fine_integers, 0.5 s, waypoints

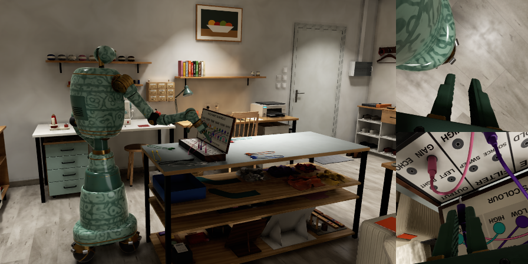R 364 -721 934, 40 -44 -80, 74 68 -1, 11. L 106 259 555, -19 0 -98, -1 100 0, 20. Base. Camera -1311 -1936 1404, 77 60 -20, 62 -79 1
36389,-72063,93425,10164,23259,-3460,1070,10565,25944,55457,101,-29501,-15,1977,0,0,0

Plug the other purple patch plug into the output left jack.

36384,-73953,89476,9430,23104,-3460,28,10551,25950,55397,101,-29500,-10,1977,-12,-17,7
